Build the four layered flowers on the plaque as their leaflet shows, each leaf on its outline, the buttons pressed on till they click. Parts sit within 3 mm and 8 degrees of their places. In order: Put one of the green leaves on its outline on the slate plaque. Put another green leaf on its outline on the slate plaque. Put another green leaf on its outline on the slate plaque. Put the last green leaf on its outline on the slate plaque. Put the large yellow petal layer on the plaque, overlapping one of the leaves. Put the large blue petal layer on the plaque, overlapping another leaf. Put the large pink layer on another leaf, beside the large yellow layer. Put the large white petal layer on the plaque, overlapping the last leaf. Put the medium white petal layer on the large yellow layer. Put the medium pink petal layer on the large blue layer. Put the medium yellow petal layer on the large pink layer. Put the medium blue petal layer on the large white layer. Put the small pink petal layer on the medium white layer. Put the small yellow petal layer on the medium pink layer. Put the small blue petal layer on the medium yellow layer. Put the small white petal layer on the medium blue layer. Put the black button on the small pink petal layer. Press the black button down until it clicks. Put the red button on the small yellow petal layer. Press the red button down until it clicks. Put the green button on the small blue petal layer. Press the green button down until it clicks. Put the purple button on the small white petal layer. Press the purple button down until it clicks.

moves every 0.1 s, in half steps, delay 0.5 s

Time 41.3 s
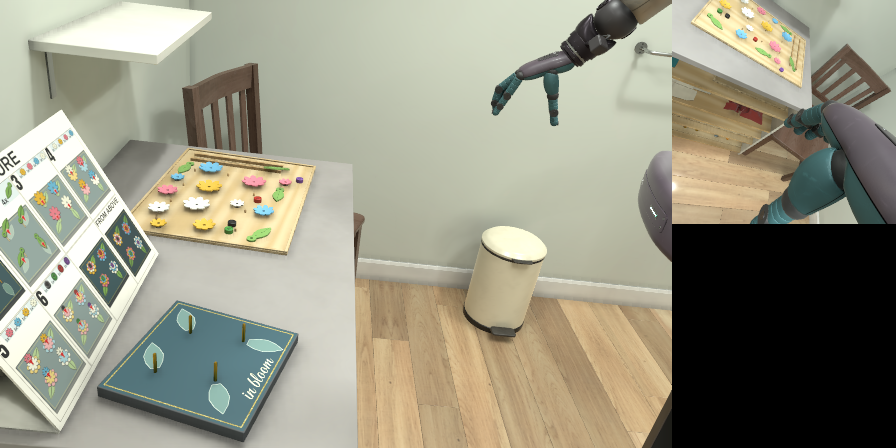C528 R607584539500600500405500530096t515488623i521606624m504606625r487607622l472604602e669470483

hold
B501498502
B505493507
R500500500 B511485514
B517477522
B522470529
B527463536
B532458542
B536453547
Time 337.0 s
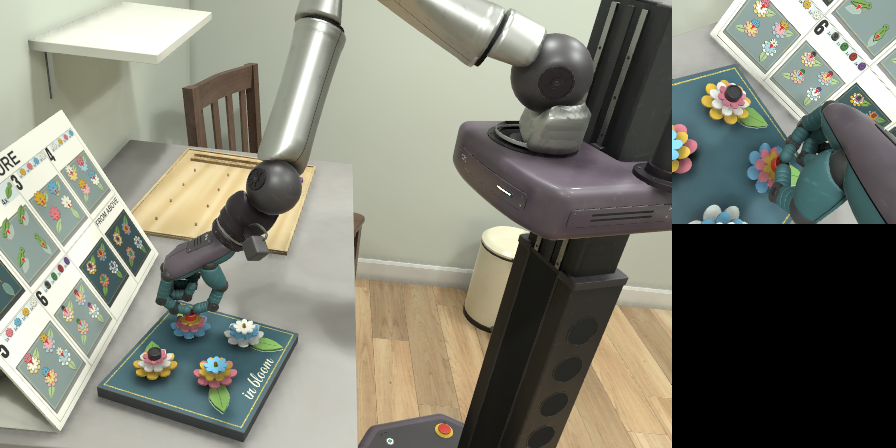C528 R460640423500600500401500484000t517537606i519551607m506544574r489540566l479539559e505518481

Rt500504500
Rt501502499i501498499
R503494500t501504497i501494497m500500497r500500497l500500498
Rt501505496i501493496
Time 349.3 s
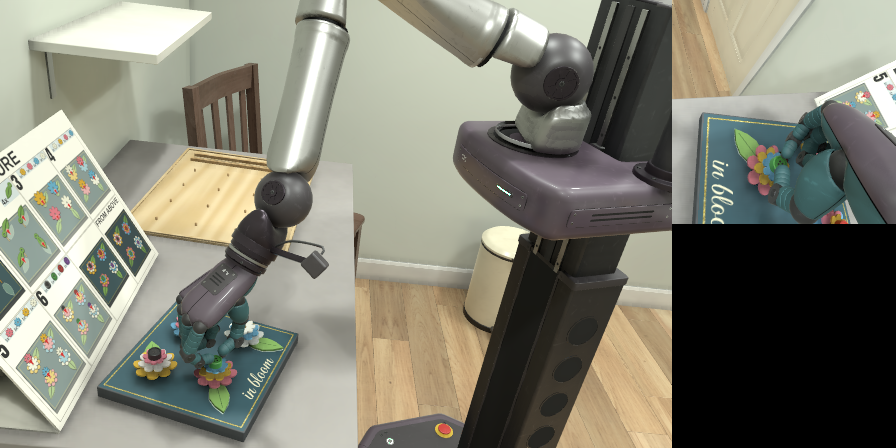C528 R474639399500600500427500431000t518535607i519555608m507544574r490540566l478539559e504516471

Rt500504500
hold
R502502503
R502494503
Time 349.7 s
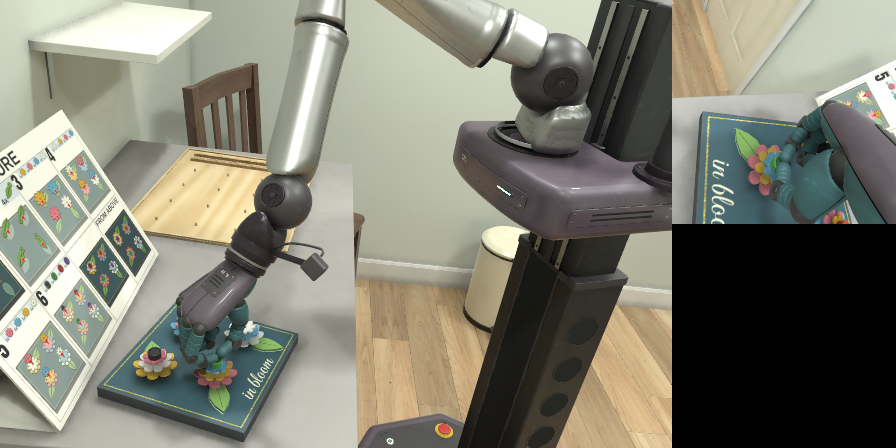C528 R474640399500600500427500431000t517538606i519552607m507543574r490540566l478539559e504517471

R501492502t501499500i500501501
R501492502t501502499i501498500m500500499r500500499
Rt501505497i501495498m500500497r500500497l501501497
Ri501494497
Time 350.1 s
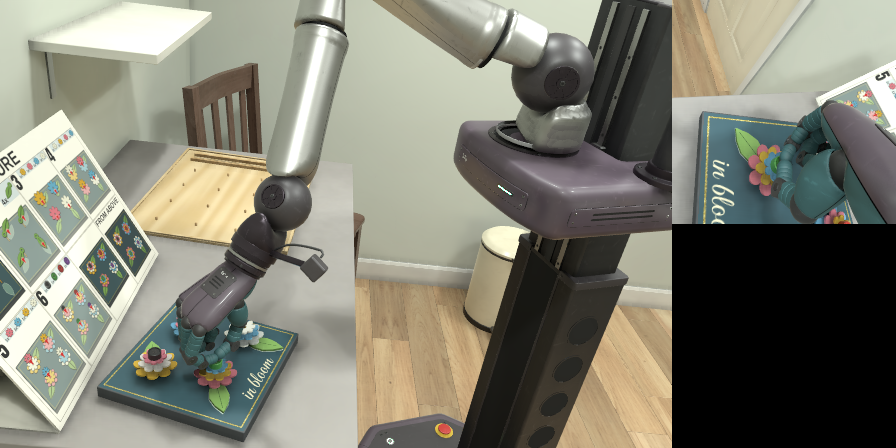C528 R474640399500600500427500431000t517540606i519551606m507544574r490540566l478539559e504517471

Rm500500497r500500497
Rt501505497m500500497r500500497l501500498
R501496502l500500498
R502486506500502500500t501500499i500501499m500500499r500500499l500500499
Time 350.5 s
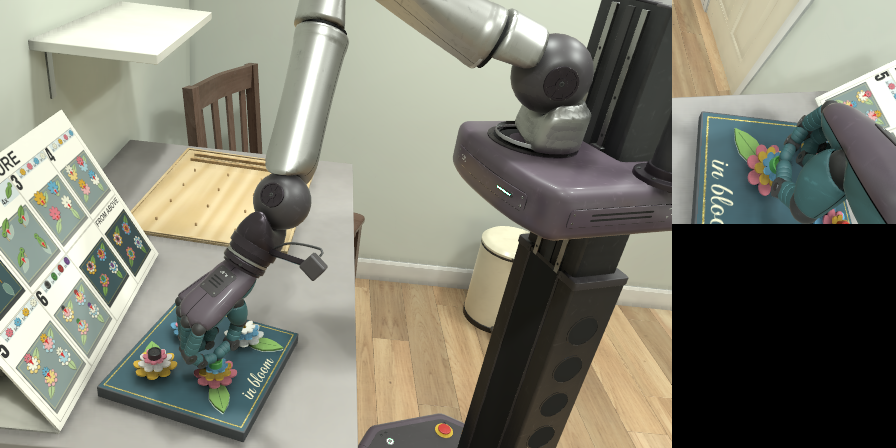C528 R474639399500600500427500431000t518540606i520552608m507544574r490540565l478539559e504516470

R504474515500504500500t500492500i499511500m500500503r500500502l500500502
R508470547500512500500t499486500i498515500m500500505r500500504l500500503
R510472583500522500500t499488501i497515501r500500504l500500503e519476568
R517480618500532500500t499491502
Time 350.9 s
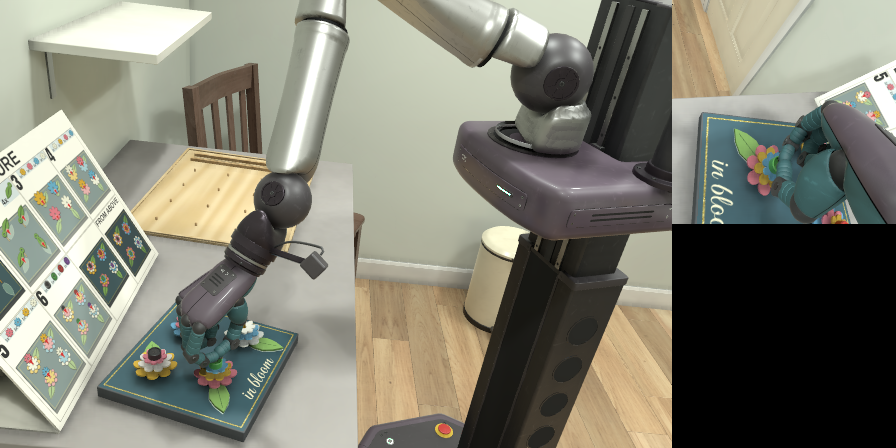C528 R474639399500600500427500431000t518540606i520551607m507544570r490540561l479540556e504516470

R518486640500538500500t500496500r500500502l500500502
R521492650500542500500t500498500i500501500
R520498653500544500500e538498617
R522500654500546500500
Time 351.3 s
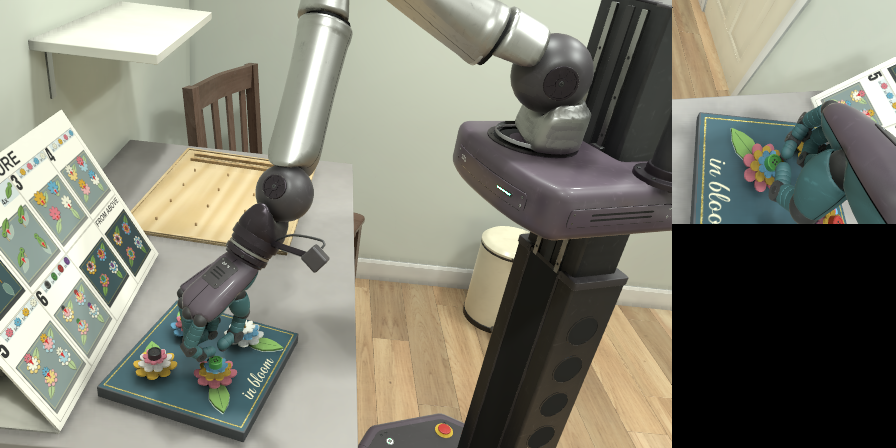C528 R475635404500600501424500435010t517529606i518565607m507544574r490540564l479540558e506512474

R522500654500548500500
R522502654500550500500
R522506654500550500500e556500593
R520514653500552500500e556510591
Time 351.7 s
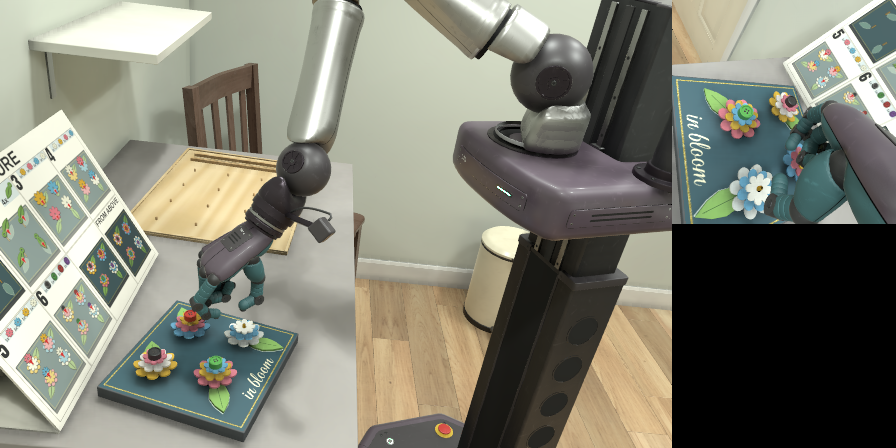C528 R477634426500600500412500453016t517525606i517568608m507544574r490540566l478540559e511510492

R520522653500552500500e555518586
R521522650500552500500e556516578
R521518650502552499500e558510569
R521512650502554499500
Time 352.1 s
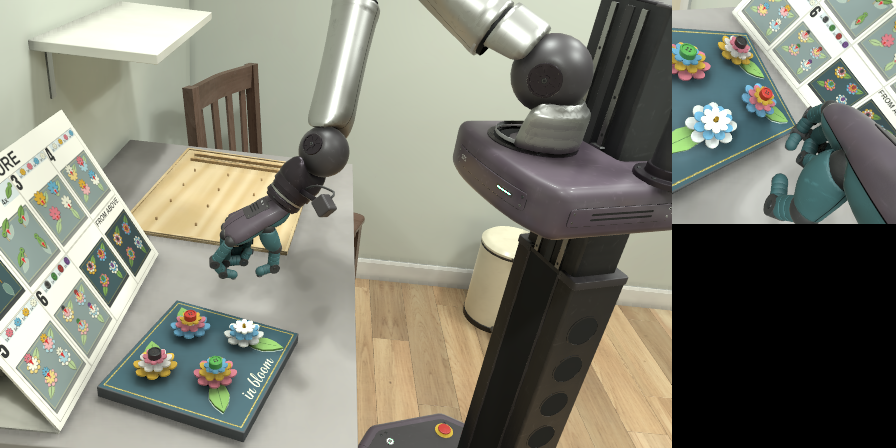C528 R480634450500600500403500477016t517525606i517568608m507544574r490540566l478540559e519510508

R522510649500554500500
R521510650500554500500
R521508650500552500500e561498544
R522508652502552499500e557498539
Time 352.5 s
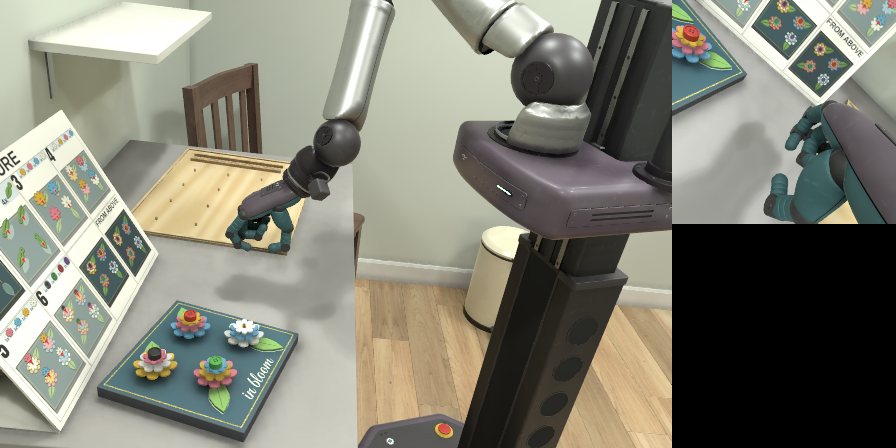C528 R482637474500600500400500505016t517525606i517568608m507544574r490540566l478540559e528512521

R522508652502552499500
R520508653501552502500
R520510653501552502500
R522510652501552502500e537500522
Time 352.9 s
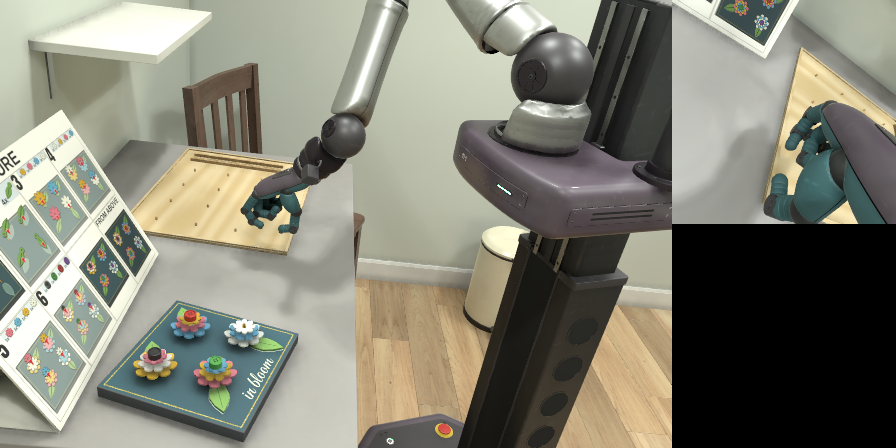C528 R485639497500600499406501533016t517525606i517568608m507544574r490540566l478540559e537512529

R520510653502550499500e529502518
R522508652502550499500
R520508653500548500500
R522506654501546502500
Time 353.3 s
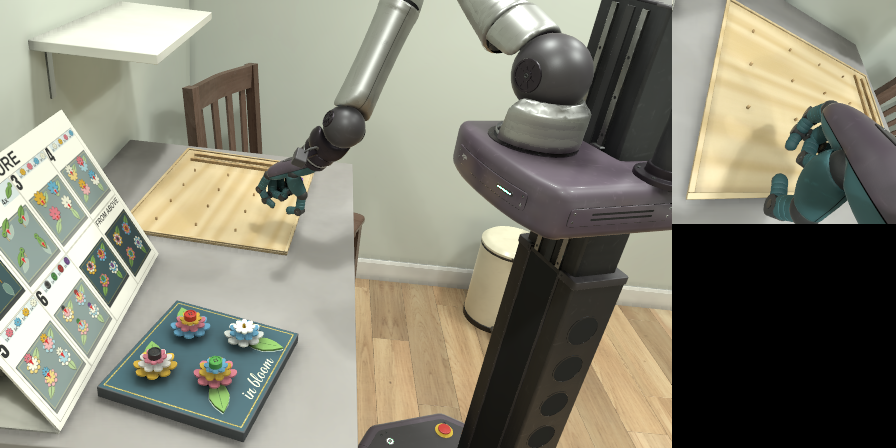C528 R488640518500600499417501555016t517525606i517568608m507544574r490540566l478540559e545512534

R521504650501544502500e505510506
R519504638503538500500e498512504
R516506621502534499500e496516505
R513508590500524500500e494518505
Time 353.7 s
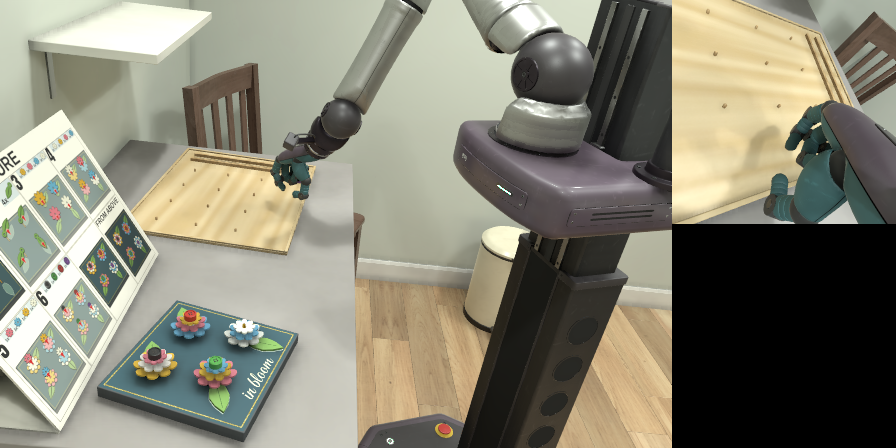C528 R491642542500600499435501576016t517525606i517568608m507544574r490540566l478540559e549512537

R509510561500516500500
R505508534
hold
hold
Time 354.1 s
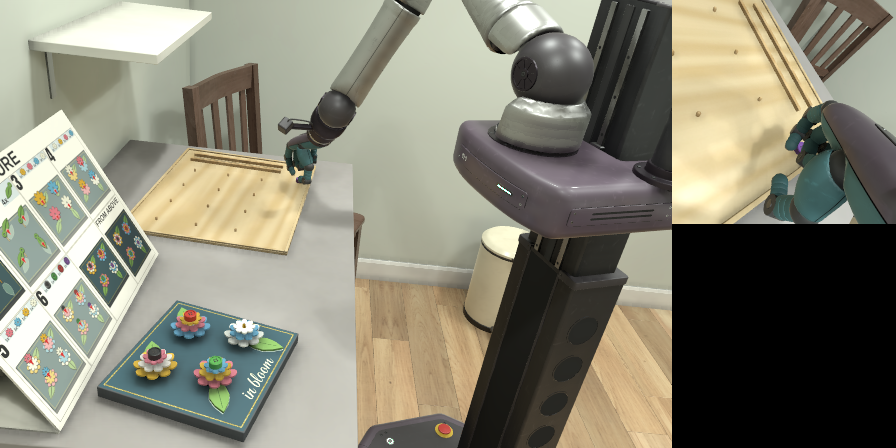C528 R494644567500600499456500590016t517525606i517568608m507544574r490540566l478540559e549514538

hold
hold
hold
R502498499500502500500
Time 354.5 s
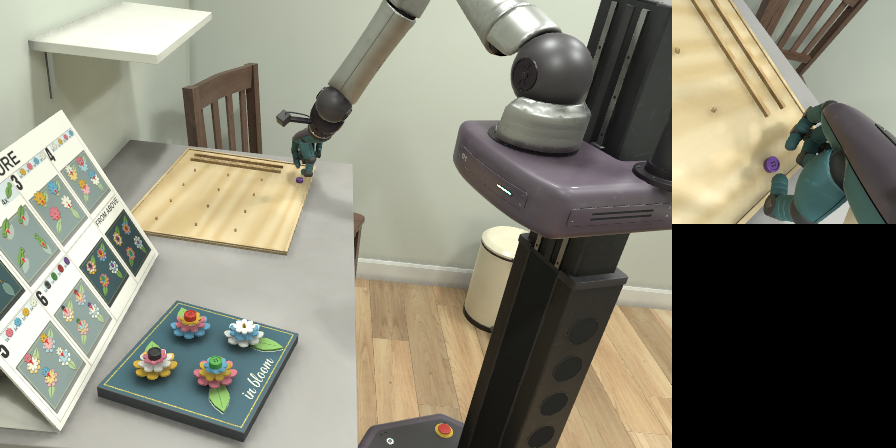C528 R495645575500600499462501593016t517525606i517568608m507544574r490540566l478540559e548516538

R502498496
hold
hold
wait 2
R502510499503500500500
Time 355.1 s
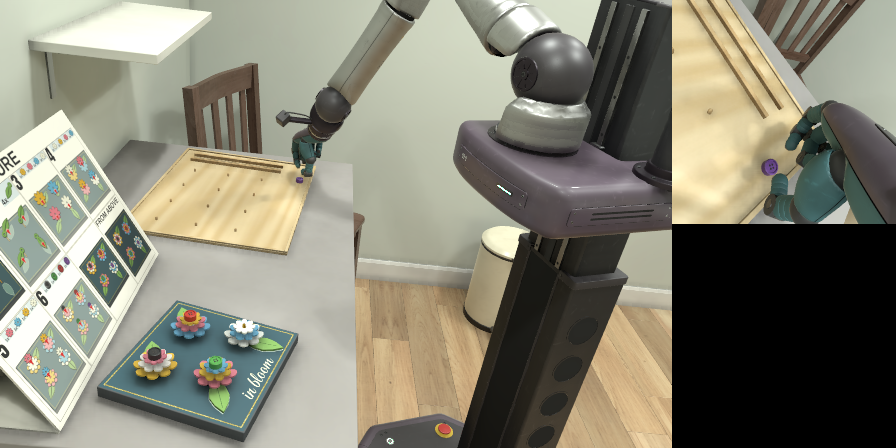C528 R495645576500600499463501593016t517525606i517568608m507544574r490540566l478540559e548516538

R502522499503498500500
R502532499
R502534499
R502528499
R502520499
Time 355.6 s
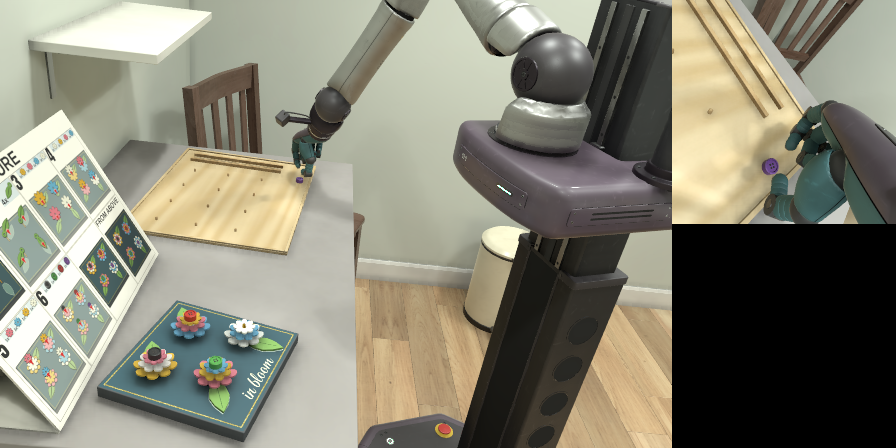C528 R495646575500600500463500593016t517525606i517568608m507544574r490540566l478540559e548516538

hold
hold
hold
Rt501505500i501495500
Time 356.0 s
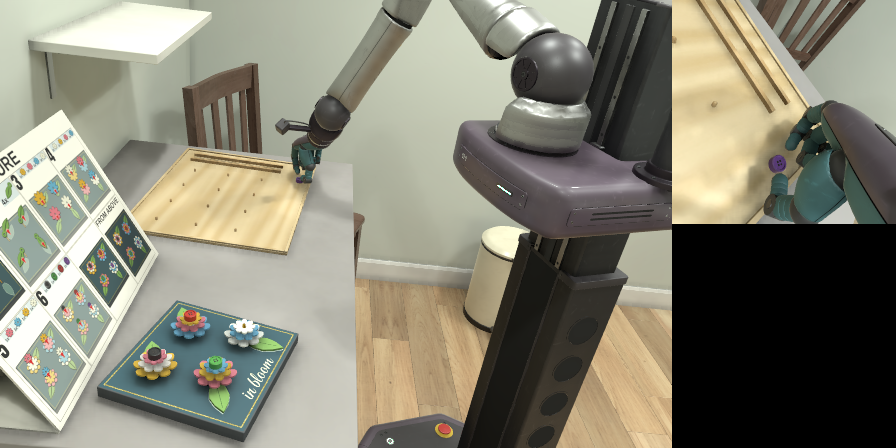C528 R495650575500600500462500593016t517525606i517568608m507544574r490540566l478540559e548521540

hold
Ri500495500
Rt500502500i500495500
Ri500495500
Rt500502500i501495500
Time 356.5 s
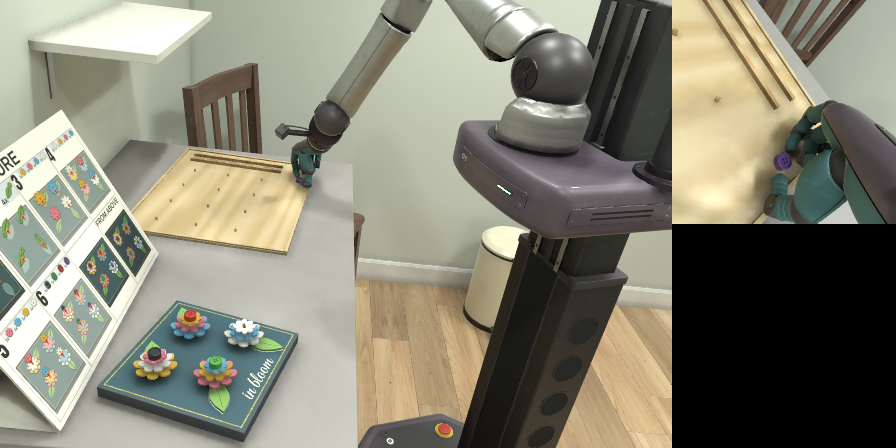C528 R495652575500600500462500593016t517525607i517568608m507544574r490540566l478540559e547522540

Rt500499499i500499499
R500500497t500502498i500498498m500500498r500500498l501500499
Rt501504497i501496497m500500497r500500497l501500497
Rm500500497
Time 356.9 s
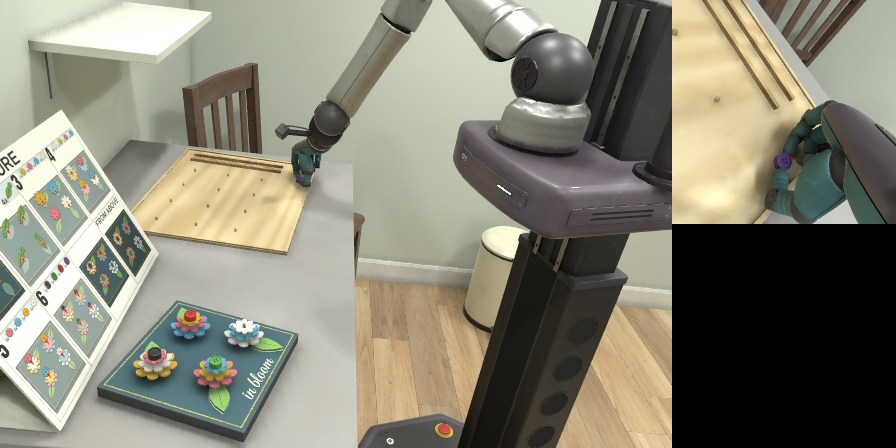C528 R495652575500600500462500593008t518530607i518562608m507544574r490540566l478540559e547522540

Rt500505499i501495499m500500497r500500497
Ri501494498m500500497r500500497l500500498
Rm500500497l500500498
Rm500500497r500500497l500500498
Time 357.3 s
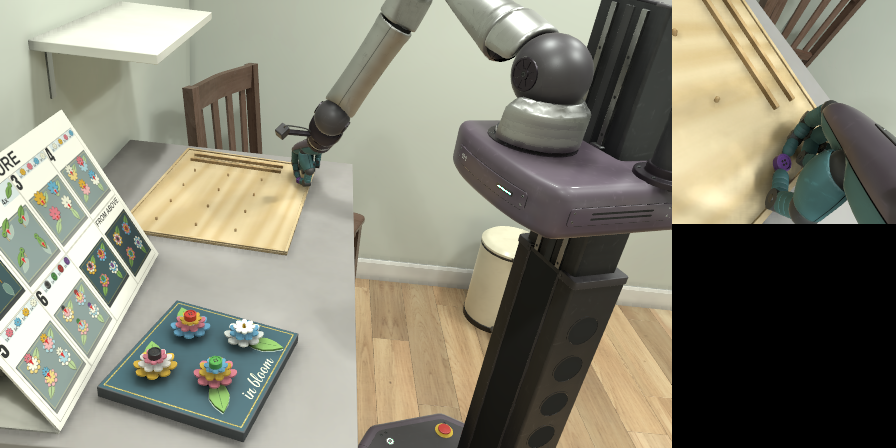C528 R495652575500600500462500593007t518530606i518560607m507544573r490540565l479540559e547522540

Rm500500497r500500497l500501498
hold
Rm500500497r500501498l500501498
R502498499
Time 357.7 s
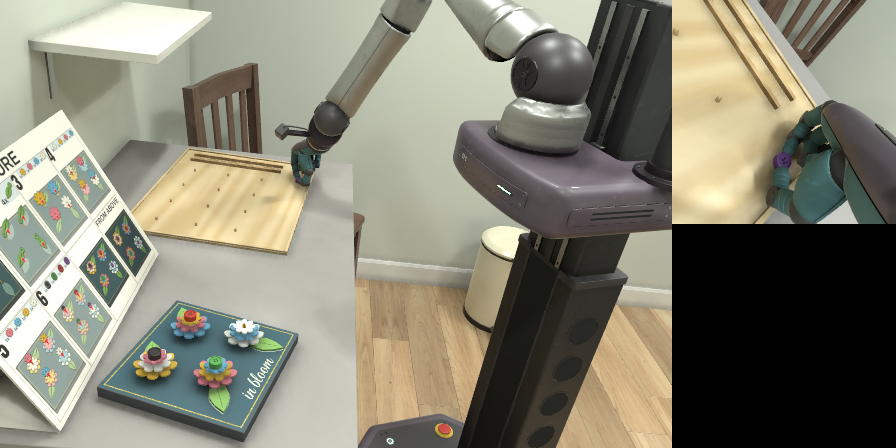C528 R495652575500600500462500593005t518532606i518560608m507544569r490540562l479540556e547522540

R502486499
R501470494m500501498r499501499l500501498
R498456471500496500500e507462490
R497450440500490500500e509452486
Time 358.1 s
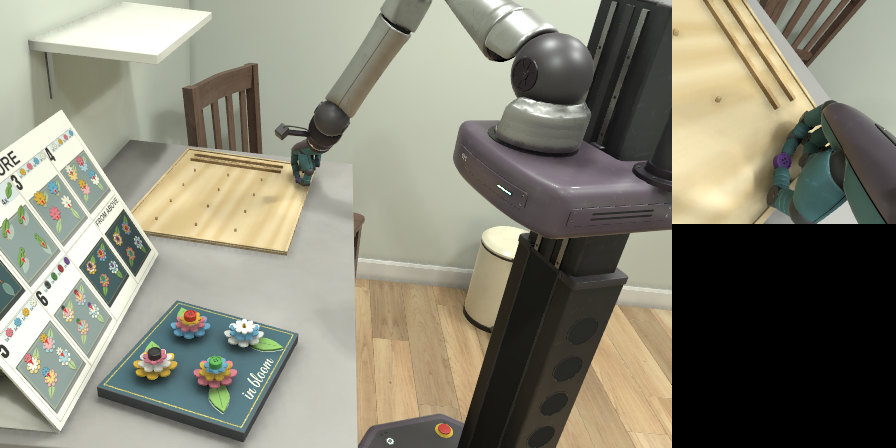C528 R495652575500600500462500593005t518532606i518560608m507544565r491540558l479541553e547522540

R493456405500486500500t501504498r500501499e509454486
R491466379500482500500
R489480360500480500500
R487486354500478500500e481484482
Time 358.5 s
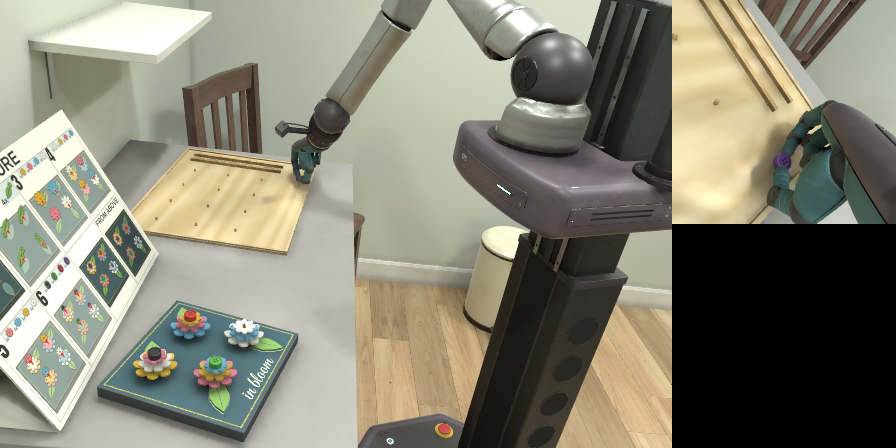C528 R495649574500600500462500593005t518532606i518560608m507545563r490541557l478542551e548519539

R488488351500476500500e476490481
R488488351500476500500e469492479
R489486350500476500500e463494475
R489486350500476500500e458498471
